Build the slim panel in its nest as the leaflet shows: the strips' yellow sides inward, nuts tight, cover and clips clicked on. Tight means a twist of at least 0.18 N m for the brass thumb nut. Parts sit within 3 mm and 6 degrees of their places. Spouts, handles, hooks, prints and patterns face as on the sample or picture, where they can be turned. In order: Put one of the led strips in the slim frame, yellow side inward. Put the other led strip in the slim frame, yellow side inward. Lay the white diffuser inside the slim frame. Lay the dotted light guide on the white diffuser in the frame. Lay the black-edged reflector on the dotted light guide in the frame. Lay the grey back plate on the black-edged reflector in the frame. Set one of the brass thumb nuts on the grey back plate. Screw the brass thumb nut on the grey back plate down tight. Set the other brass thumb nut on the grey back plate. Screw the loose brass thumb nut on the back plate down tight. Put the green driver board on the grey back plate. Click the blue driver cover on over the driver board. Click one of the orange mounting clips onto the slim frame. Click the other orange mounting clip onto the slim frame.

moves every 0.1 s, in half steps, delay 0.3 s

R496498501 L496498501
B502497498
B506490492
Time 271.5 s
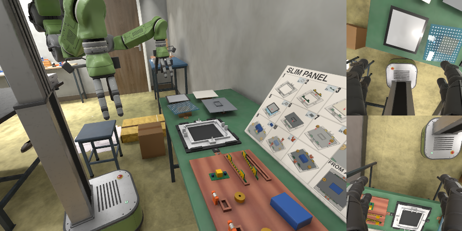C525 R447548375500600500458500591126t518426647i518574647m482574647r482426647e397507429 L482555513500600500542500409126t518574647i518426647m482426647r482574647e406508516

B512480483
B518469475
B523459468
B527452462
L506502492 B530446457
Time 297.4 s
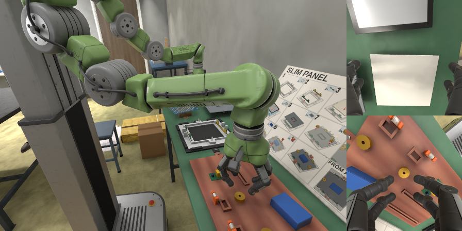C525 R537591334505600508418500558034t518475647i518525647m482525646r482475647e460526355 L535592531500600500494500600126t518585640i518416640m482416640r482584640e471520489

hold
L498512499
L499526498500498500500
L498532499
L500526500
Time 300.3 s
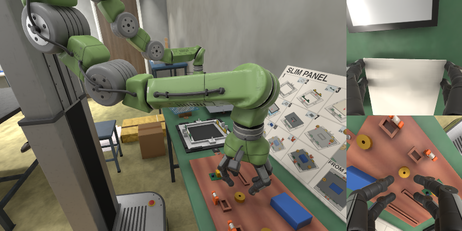C525 R537591334506600507418500557034t518475647i518525647m482525646r482475647e460526355 L536595530500600500493500600126t518578644i518423645m482423645r482578644e471521489

L478496375500498506500t500479506i500533508m500533508r500466508
L478498375498498507500
L478498375498498507500t500479505i500534507m500534507r500466507
L479498377498496507500t500479506i500533507m500533507
L479498377498496507500t500481505i500531507m500531507r500468507
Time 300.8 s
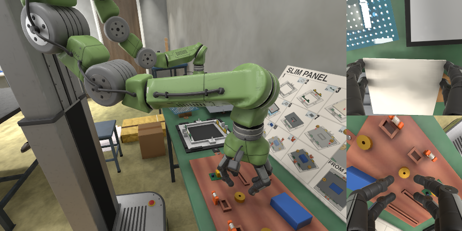C525 R537591334506600507418500557034t518475647i518525647m482525646r482475647e460526355 L532591507496600501491499600126t518577644i518423645m482423645r482577645e462528475

L478498375498498507500t500484505i500525507m500525507r500474507
L478498375498498507500t500489503i500517505m500517505r500482505
L478496375498496507500t500493503i500512504m500511504r500487505
L478496375496496507500t500495502i500508503m500508503r500491504
L478498375496498507500t500497501i500505502m500505502r500494502
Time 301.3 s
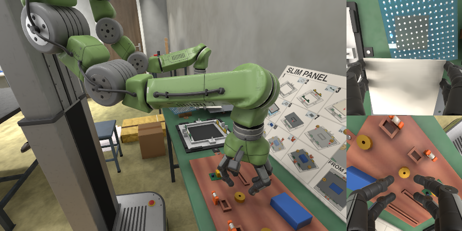C525 R537591334506600507418500557034t518475647i518525647m482525646r482475647e460526355 L526590474490600500488499599126t518577645i518424645m482424645r482577645e455531464

L478498375498498507500t500495502i500506502m500506502r500492503
L479498379497496505500t500490504i500514505m500513505r500485505
L480502389497496505500t500484505i500524507m500523507r500476507
L483508405497498505500t500480505i500530507m500530507r500470507
L489518441497498503500t500481505i500530507
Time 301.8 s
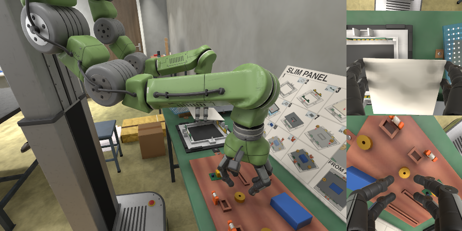C525 R537591334506600507418500557034t518475647i518525647m482525646r482475647e460526355 L520589438484599499486498599126t518578644i518422644m482422645r482578644e455531456

L495526474t500482505m500529507
R499498502 L496520495r500471507
L498508501498500501500i500529507m500528507
Lt500483505i500527507m500526507r500473507
L499498502t500488504i500519506m500519506r500481506
